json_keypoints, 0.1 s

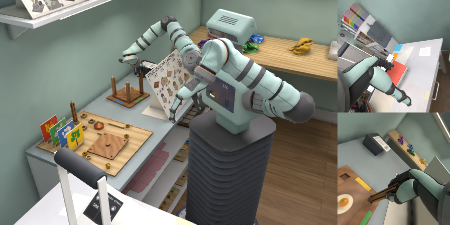R 123 -668 144, 0 0 -100, -94 -33 0, 12, tips 13 27 104, 21 51 105, 5 52 105. L 470 259 512, 0 0 -100, -100 0 0, 81, tips 13 10 103, 18 -89 104, 3 -90 105. Base. Camera 950 887 1036, -46 -69 -55, -83 55 0
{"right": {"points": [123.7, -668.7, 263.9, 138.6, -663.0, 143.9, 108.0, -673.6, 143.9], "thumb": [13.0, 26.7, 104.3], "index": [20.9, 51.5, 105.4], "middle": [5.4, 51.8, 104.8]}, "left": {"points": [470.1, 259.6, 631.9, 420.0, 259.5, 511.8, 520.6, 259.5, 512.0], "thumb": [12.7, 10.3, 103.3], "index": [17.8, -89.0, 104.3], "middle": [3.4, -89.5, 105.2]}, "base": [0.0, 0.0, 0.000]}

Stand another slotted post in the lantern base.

{"right": {"points": [123.6, -668.9, 259.0, 132.7, -665.1, 139.0, 113.8, -671.7, 139.1], "thumb": [16.1, 45.5, 97.4], "index": [18.1, 41.8, 102.4], "middle": [5.0, 44.3, 101.8]}, "left": {"points": [470.5, 259.3, 631.7, 420.4, 259.3, 511.6, 521.0, 259.3, 511.8]}, "base": [0.1, 0.0, 0.000]}
